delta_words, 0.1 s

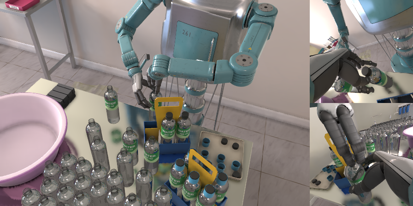R 10 853 882, 75 57 -34, -41 0 -91, 77, tips 15 1 124, 21 93 125, 5 92 125. L 15 782 880, -1 100 0, 32 0 -95, 41, tips 15 -19 124, 21 -74 125, 4 -75 125. Base. Camera 1003, 2 71 71, 100 -2 0

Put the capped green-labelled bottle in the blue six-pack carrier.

R left 9 up 1 away 4 open 1t500500500i500500500m500501500 L right 3 close 5t500497500i500502500m500502500 B500500500
